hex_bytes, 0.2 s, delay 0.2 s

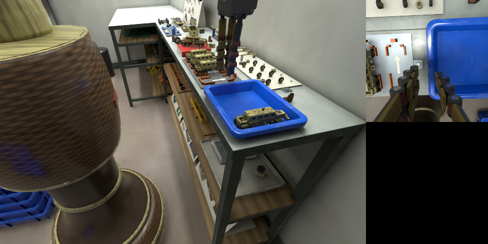R 116 188 482, 0 100 1, 23 1 -97, 29. Base. Camera 1052, -2 62 78, 100 4 0

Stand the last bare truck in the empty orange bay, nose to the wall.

805A25802800800800C7B800800800
